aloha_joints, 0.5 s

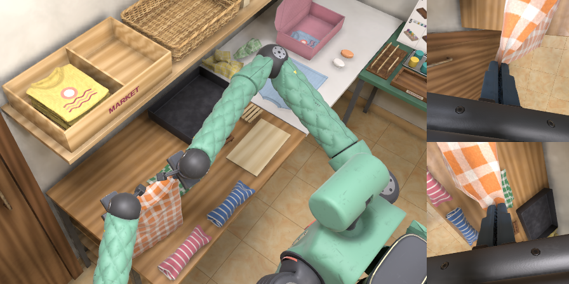R joints 110 12 -86 117 83 -100 22, 582 167 1238, 49 -7 -87, 86 -12 50, 2. L joints 113 81 -91 132 87 -82 -46, 615 400 1239, 50 -7 -86, -86 12 -50, 2. Torso joints 694. Base. Camera -25 700 2474, 39 -46 -80, -73 -68 4
[1.980, 1.413, -1.581, 2.297, 1.511, -1.437, -0.806, 0.02, 1.920, 0.201, -1.505, 2.050, 1.450, -1.739, 0.387, 0.02, 0.694, 0.000, 0.000, 0.000]

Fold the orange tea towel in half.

[1.939, 1.414, -1.597, 2.299, 1.467, -1.399, -0.802, 0.02, 1.896, 0.202, -1.535, 2.052, 1.408, -1.726, 0.397, 0.01, 0.694, 0.000, 0.000, 0.000]
